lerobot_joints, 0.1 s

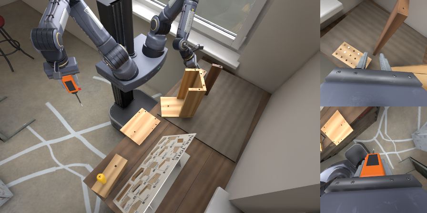R joints 9 -32 -34 101 -33 92 -16, 98 -499 356, 0 0 -100, -50 -86 0, 42. L joints -20 29 15 129 -92 57 137, 435 124 187, 61 29 -74, 52 -85 10, 36. Torso joints 590. Base. Camera 653 -681 970, -26 47 -84, 79 60 9
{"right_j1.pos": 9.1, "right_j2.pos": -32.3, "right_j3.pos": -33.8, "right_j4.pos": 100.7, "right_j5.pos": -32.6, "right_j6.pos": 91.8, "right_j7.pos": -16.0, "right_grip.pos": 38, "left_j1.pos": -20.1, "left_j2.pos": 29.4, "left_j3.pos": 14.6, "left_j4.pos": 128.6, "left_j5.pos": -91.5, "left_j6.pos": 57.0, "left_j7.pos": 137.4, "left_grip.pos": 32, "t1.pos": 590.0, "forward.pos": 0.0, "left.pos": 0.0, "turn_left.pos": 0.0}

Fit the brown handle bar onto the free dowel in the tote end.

{"right_j1.pos": 9.1, "right_j2.pos": -32.2, "right_j3.pos": -33.7, "right_j4.pos": 100.6, "right_j5.pos": -32.6, "right_j6.pos": 91.9, "right_j7.pos": -16.0, "right_grip.pos": 29, "left_j1.pos": -22.6, "left_j2.pos": 41.0, "left_j3.pos": 9.6, "left_j4.pos": 131.0, "left_j5.pos": -112.1, "left_j6.pos": 63.6, "left_j7.pos": 149.6, "left_grip.pos": 32, "t1.pos": 590.2, "forward.pos": -0.1, "left.pos": 0.0, "turn_left.pos": 0.0}
